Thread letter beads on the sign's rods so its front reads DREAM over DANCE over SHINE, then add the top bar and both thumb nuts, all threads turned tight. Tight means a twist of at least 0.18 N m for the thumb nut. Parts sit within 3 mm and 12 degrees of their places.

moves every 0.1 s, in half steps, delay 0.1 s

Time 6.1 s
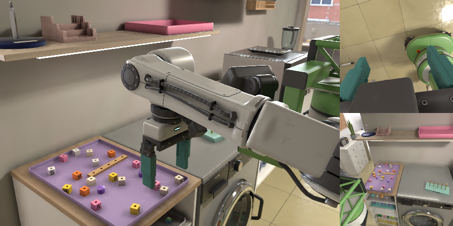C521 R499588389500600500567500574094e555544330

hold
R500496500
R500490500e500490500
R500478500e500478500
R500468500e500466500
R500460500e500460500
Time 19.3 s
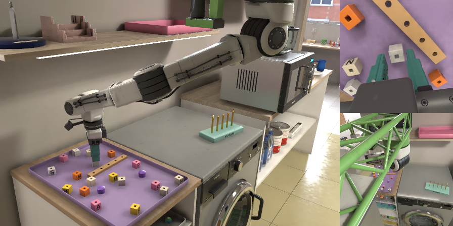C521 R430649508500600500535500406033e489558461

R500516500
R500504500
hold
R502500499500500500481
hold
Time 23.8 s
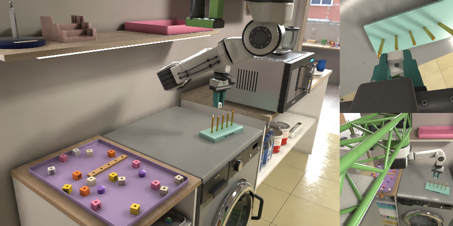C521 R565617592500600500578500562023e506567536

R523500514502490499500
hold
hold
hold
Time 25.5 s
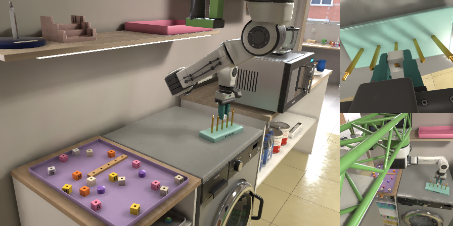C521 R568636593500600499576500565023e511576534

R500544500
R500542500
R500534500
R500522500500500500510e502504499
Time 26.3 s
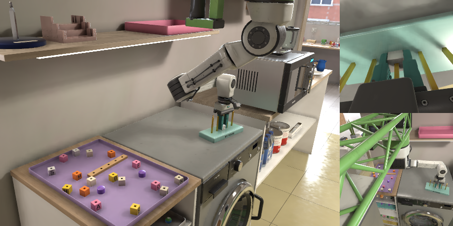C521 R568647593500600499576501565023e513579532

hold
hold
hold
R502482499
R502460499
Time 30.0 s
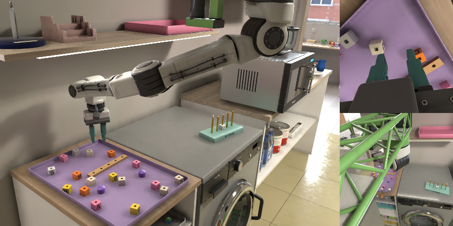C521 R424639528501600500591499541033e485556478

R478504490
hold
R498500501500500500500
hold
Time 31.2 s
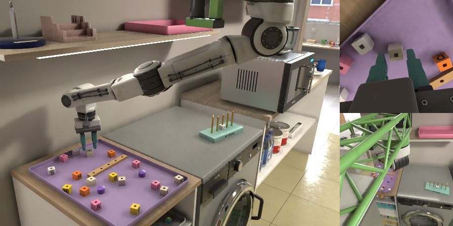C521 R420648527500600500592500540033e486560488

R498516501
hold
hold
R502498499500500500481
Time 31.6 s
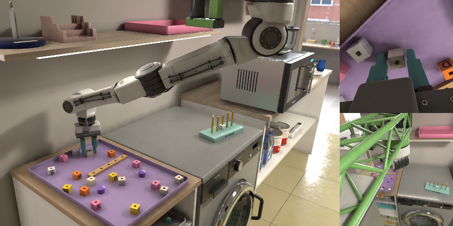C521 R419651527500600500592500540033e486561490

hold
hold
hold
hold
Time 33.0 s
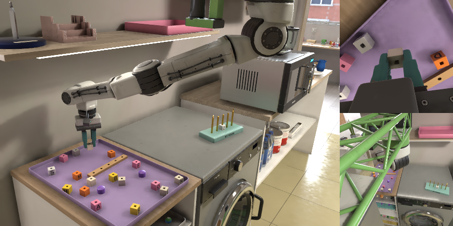C521 R423637529499600500593501537023e484555480

R585458537499520498500
R602476546499524498500
R603482548501524497500e502496473
R603484548501524497500
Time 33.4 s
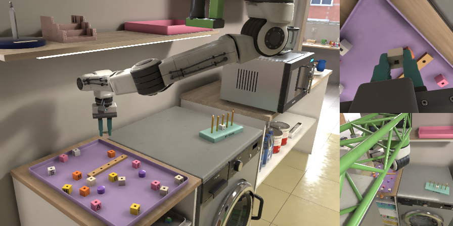C521 R441632537499600500597501523023e485554470

R604484549500524500500
R604484549500524500500
R603484548501524497500e498498508
R602484549501524497500e495496519
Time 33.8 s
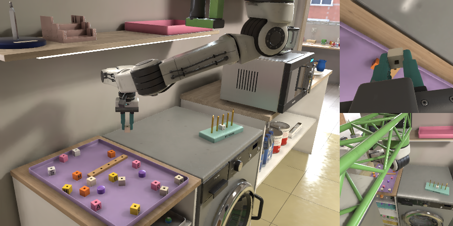C521 R462629547500600500600500506023e485554469

R603482548499524498500e493494527
R604482549500524500500
R602484549500524500500
R603484548499524498500
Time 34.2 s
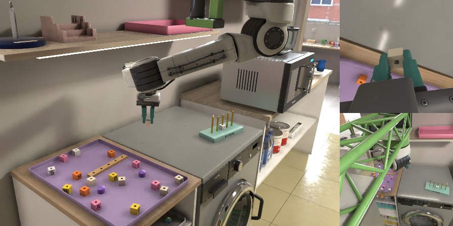C521 R484626557499600500599501488023e484553476

R603484548499524498500
R602484549500524500500e497498560
R601484547500524500500e498496567
R601482547500524500500e502498573
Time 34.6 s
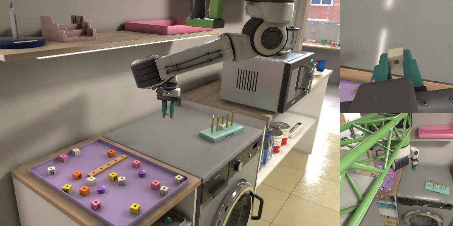C521 R505622567499600500596500471023e483553489

R603484548502522499500e508502579
R603484548502522499500
R603484548499524498500
R602486549499524498500
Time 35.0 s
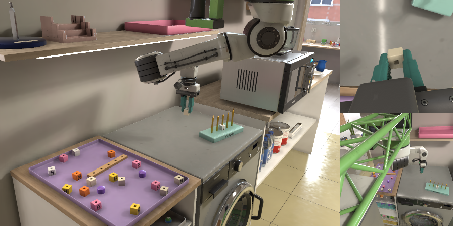C521 R527619577500600500589500455023e486554506

R602490549500524500500
R602492549500524500500e536498595
R603494548502524499500e543496595
R603498548502524499500
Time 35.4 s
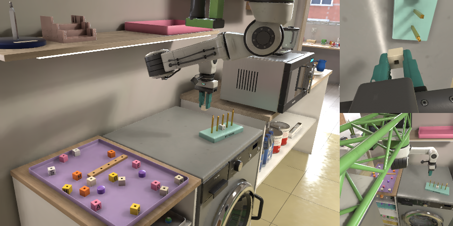C521 R549617588500600500580500440023e494554527

R602500546500522500500
R598500546500522500500
R591498543502520499500
R571498532502516499500e547494555
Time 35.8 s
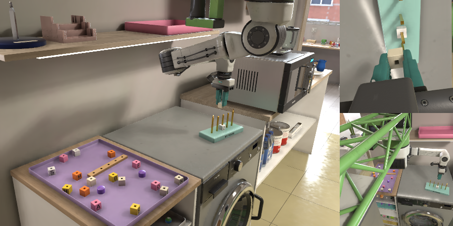C521 R569617597500600500569500428023e506555544

R547498521502512499500
R523500512
hold
R500500500500500500500
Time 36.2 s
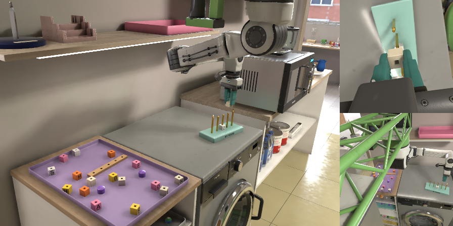C521 R576617600500600500565500424023e511554549

hold
hold
R498510497
R496520493499500503500
R499530494
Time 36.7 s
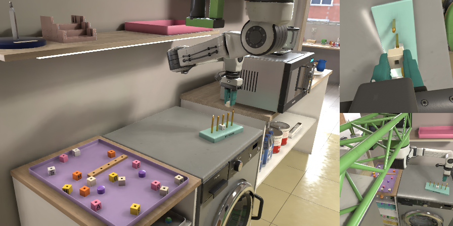C521 R575619600500600500565500424023e511555549

R500530496
R501528497
R499524498
R500526500
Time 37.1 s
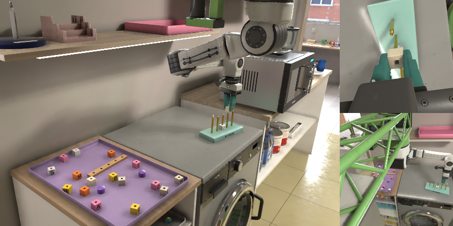C521 R575625599499600500565500424023e512559548

R500528500
R500536500
R500540500
R500544500e508516498
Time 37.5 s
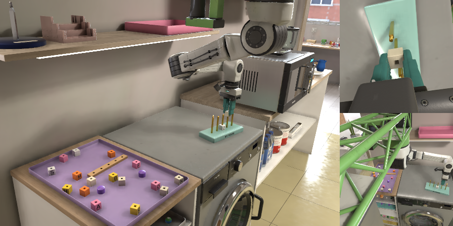C521 R575632599499600500565500424023e513562547

R500544500e508516498
R499544498e509520495
R502542499e509520495
R500534500
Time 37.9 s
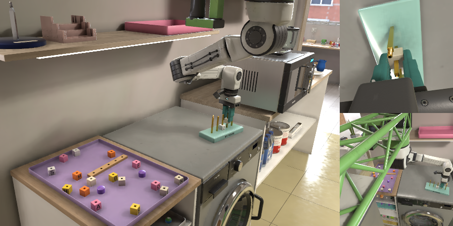C521 R575641599499600500565500424023e515566546

R500522500500500500510
R500510500
hold
hold
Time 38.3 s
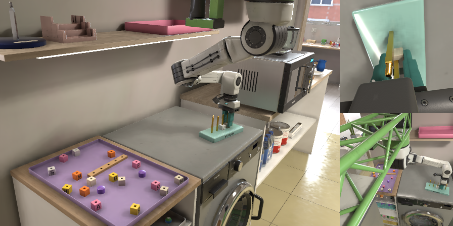C521 R575645599499600500565500424023e516568546

hold
hold
hold
hold
R499480498
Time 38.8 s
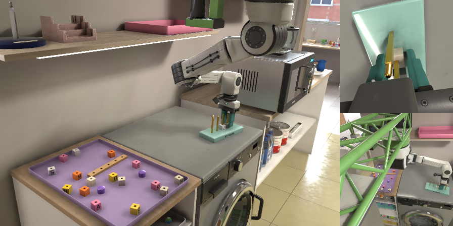C521 R575645599499600500565500424033e516568546

R499458498
R500430500
R499412498e480456510
R488402491500494500500e471450501
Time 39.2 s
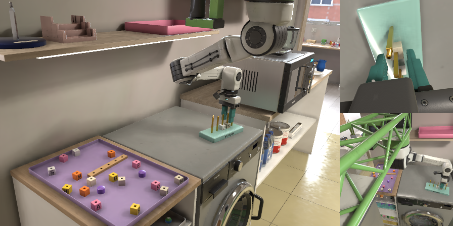C521 R575635599499600500565500424033e513562547

R474410476500488500500e461458486
R449442454500480500500e446480453
R426478435499474498500e437500423
R413496426499470498500e433504405
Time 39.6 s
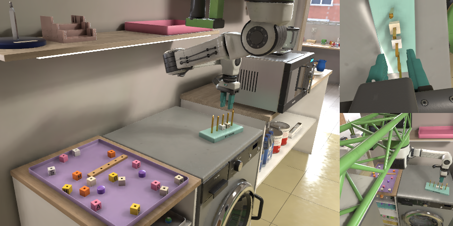C521 R567620592499600500573501432033e502557538

R414502423498470501500
R414502423498470501500
R414504423498468501500
R415508425500468500500e460498384
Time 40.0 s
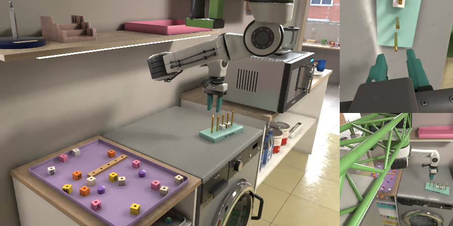C521 R549620576500600500586500450033e490558515

R415510425500470500500e468494381
R413512426500470500500e476494379
R415514425497470499500e483494379
R415514425497470499500
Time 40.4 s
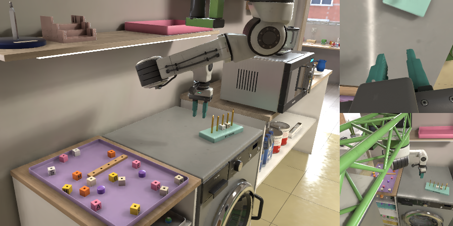C521 R531622560500600500596500471033e484557489

R415514425500470500500
R415514425500470500500
R415514425500470500500
R415514425498470501500e519484400
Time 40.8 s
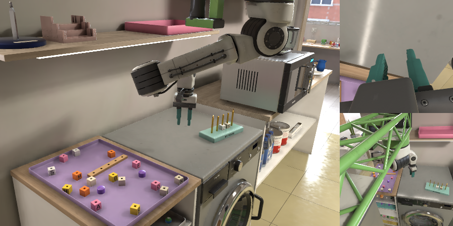C521 R513625544500600500600500492033e487555464

R415514425498470501500e523484407
R415514425500470500500e528486415
R413514426500468500500e530488421
R413514426500468500500
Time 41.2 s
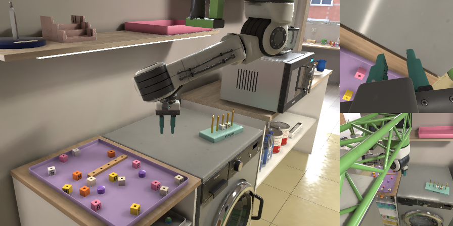C521 R495629528501600500599500514033e492552446

R415514425500470500500
R415516425499470503500
R415516425499470503500
R415514425500470500500e522494466
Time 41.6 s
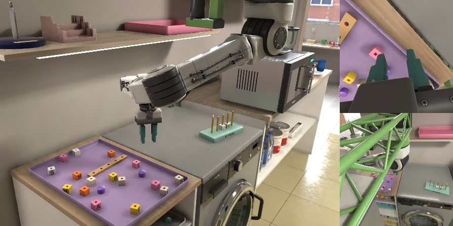C521 R477632512500600500593500536033e499552435

R415514425500470500500
R415514425500470500500
R416514427501470502500
R415514425499470503500e506502494
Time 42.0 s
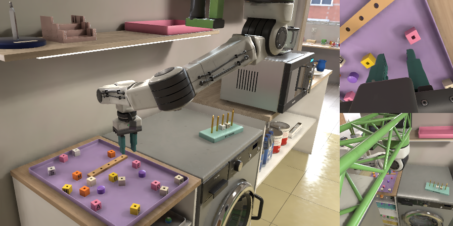C521 R459635497501600500583499556033e502553430

R413514426498470501500e498502504
R417514428500470500500e495506510
R426512435500472500500e492506514
R441508449499480503500
